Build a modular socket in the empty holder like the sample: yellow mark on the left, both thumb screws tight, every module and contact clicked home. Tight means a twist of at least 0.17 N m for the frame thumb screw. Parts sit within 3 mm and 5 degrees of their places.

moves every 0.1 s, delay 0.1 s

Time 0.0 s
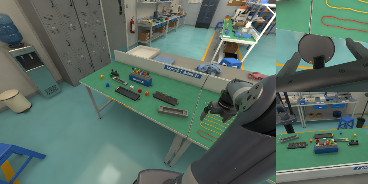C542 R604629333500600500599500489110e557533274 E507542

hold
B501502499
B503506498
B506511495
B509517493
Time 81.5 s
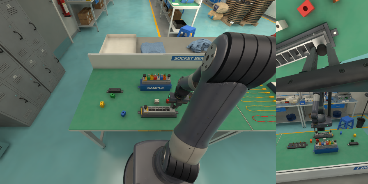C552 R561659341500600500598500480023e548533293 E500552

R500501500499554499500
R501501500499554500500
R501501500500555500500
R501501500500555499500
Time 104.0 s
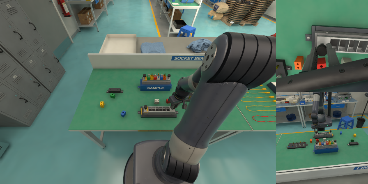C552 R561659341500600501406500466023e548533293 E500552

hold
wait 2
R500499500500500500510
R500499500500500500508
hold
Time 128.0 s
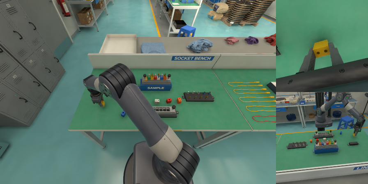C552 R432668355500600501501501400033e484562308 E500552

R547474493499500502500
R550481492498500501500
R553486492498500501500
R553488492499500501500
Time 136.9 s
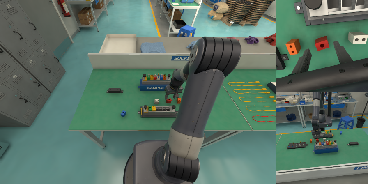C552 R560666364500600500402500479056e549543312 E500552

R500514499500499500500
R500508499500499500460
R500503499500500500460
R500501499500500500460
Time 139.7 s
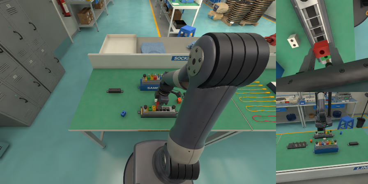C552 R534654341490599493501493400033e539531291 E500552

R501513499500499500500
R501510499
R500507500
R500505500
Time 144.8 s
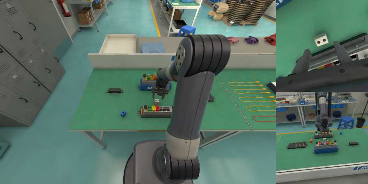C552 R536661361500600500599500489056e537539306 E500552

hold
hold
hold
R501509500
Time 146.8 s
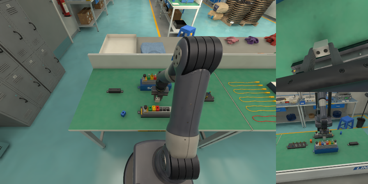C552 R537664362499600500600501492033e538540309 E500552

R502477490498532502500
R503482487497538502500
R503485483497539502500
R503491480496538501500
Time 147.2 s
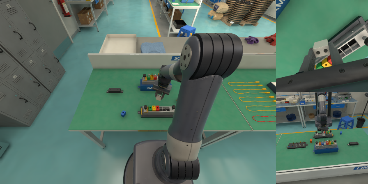C552 R537653357497600498587502451033e539535300 E500552

R504495478496539501500
R504498478496539501500
R505500478495537500500
R504501480495534500500
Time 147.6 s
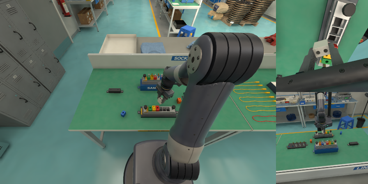C552 R539651349493600495546499411033e540532293 E500552

R503503483496529500500
R502504488497520500500
R502506493498511500500
hold
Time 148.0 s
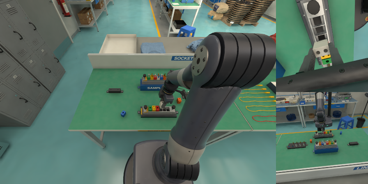C552 R540652341490599493505493400033e541531290 E500552

hold
R500499500500500500500
hold
R500501500
R500507499
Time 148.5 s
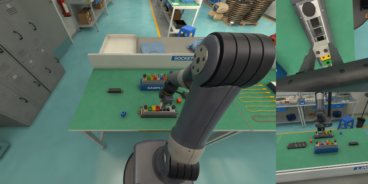C552 R540653341490599492501492400033e541531291 E500552

R500513499500500501500
R500513499
R500510499
R500506499
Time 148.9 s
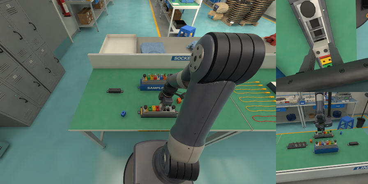C552 R540658341489599492501492400033e542533295 E500552

R501505499
R501503500
hold
R501500501501500499500
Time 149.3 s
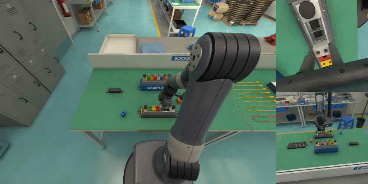C552 R540660341489599492501492400033e542534297 E500552

R502500501502500498500
R501501500503500496500
R500501500504500494500
R500502499504500494500
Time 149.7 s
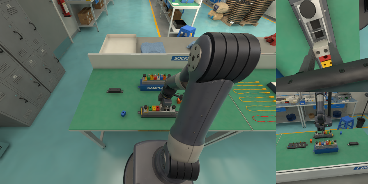C552 R540660341494600495501495400033e541533296 E500552

R499503499504500495500
R499506499503500497500
R499509498
R499512498
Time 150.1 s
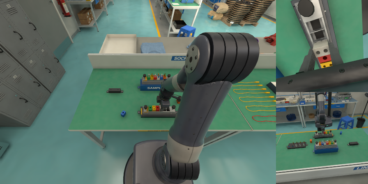C552 R540662341500600501501501400033e539533295 E500552

R500512499
R500513499
R500515499
hold
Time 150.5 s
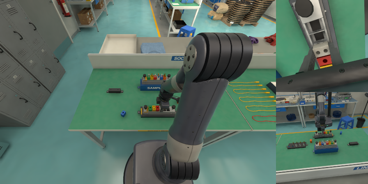C552 R540664341500600501501501400033e539534298 E500552

hold
R499506499
R499502499
R499499499
R499497499
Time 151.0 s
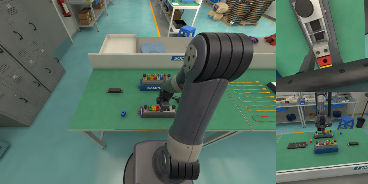C552 R540664341500600501501501400033e539534297 E500552

R500496499
hold
hold
hold
R500499499
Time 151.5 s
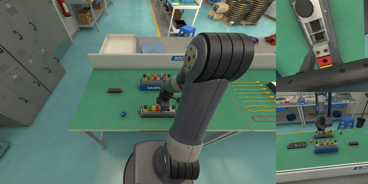C552 R540664341500600500501500400033e539534297 E500552

R500500499500500500513
hold
hold
hold
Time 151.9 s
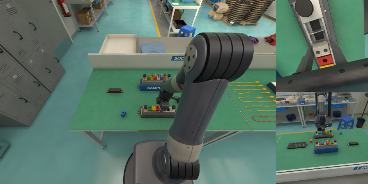C552 R540664341500600501501501400046e539534297 E500552

R500499499500500500510
R498490499
R495479499500498500500
R486474499500488500500
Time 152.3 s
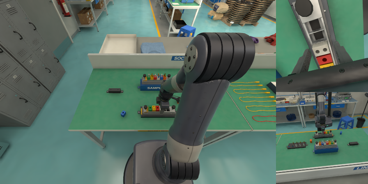C552 R539662340500600500501500400056e539533295 E500552

R476474498500476500500
R469481498500466500500
R466488497500461500500
R464494497500459501500
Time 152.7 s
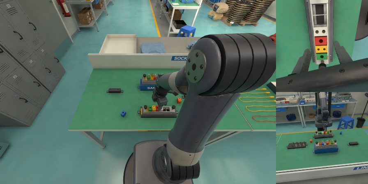C552 R530652340500600501532501405056e535530286 E500552

R464498497500458501500
R465501497499459500500
R464502497500459500500
R464504497500459501500
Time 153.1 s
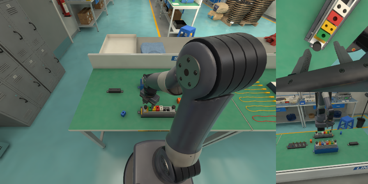C552 R514651339500600500582500442056e530530285 E500552

R465505497500459501500
R464505497500459501500
R464505496500459501500
R464505497500459500500
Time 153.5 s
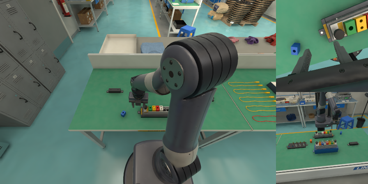C552 R498653337500600500600500501056e524531288 E500552

R464505497500459500500
R466507497500459501500
R468509497499461501500
R474510497500466500500
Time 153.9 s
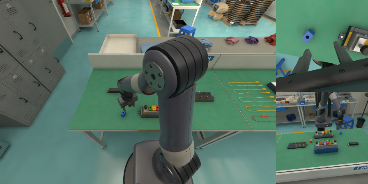C552 R483655336500600500581500559056e516534291 E500552

R481512498500474500500
R490512499500485501500
R495510499500494501500
R499505499
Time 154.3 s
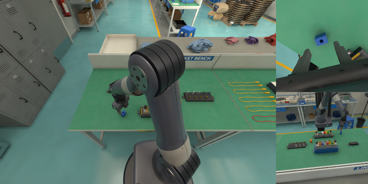C552 R474660335500600500552500585056e509538294 E500552

R501501499500500500500
hold
R501499500
R501501500
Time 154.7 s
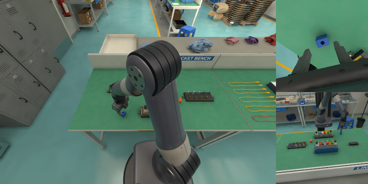C552 R473662335500600500551500586056e508539295 E500552

R501510501500499500500
R501519501500498500500
R501522501500498500500
R501520500
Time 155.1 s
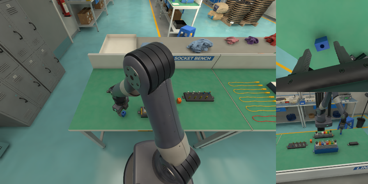C552 R473668336500600500549500587056e506541298 E500552

R501515500
R501508500
R501503500
hold
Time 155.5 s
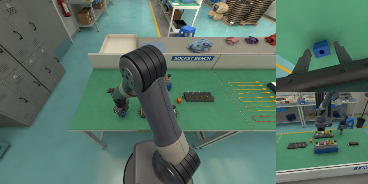C552 R473673336500600500549500587056e503544302 E500552

hold
R501499499500500500460
R501499499500500500460
R501499499500500501460
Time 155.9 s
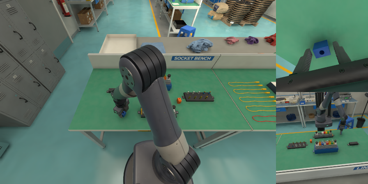C552 R473673336500600500549500587048e503544302 E500552

R501499500500500501460
R501499500500500500465
hold
R501498499
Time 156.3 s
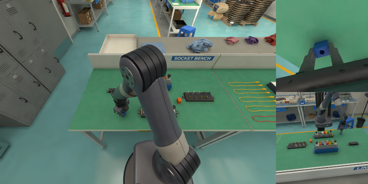C552 R473673336500600499549501587033e503544302 E500552

R501489499
R502477500
R508464501500499500500
R516457501500498500500
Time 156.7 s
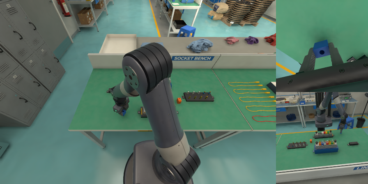C552 R474667336500600500549500587033e505542299 E500552

R527458501500495501500
R536465502499492502500
R544475503498490502500
R549483503498490502500
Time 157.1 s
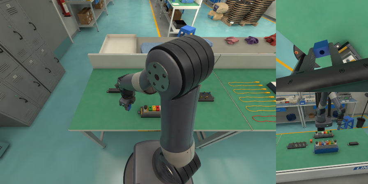C552 R486650337498600499541502591033e518533289 E500552

R551490503499490502500
R551495503499490502500
R552499503499490502500
R552501503499490502500
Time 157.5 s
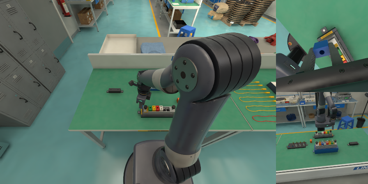C552 R508647338494600496526506596033e529530284 E500552

R551502503499490502500
R552502503500489502500
R550503503500490502500
R548504503499491501500
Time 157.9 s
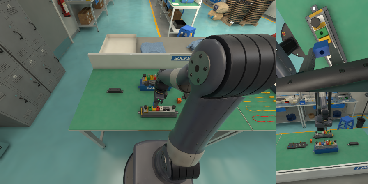C552 R530647340491599494510507599033e536529284 E500552

R540508503499492501500
R531511502500494501500
R518512501500496500500
R508511500
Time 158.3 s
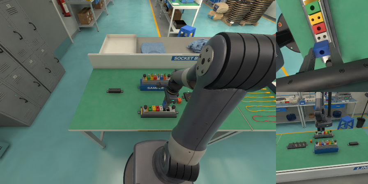C552 R546651341489599492500508600033e542531289 E500552

R502507500
R501502500
hold
hold
R501507500
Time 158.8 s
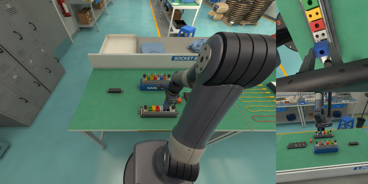C552 R547653341490599492499508600033e543532292 E500552

R501514500
R501514499
R500509499
R500506499
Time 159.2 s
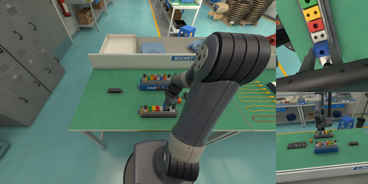C552 R547658341490599492499508600033e544533295 E500552

R500505500
hold
R501501500
R501500500501500500500
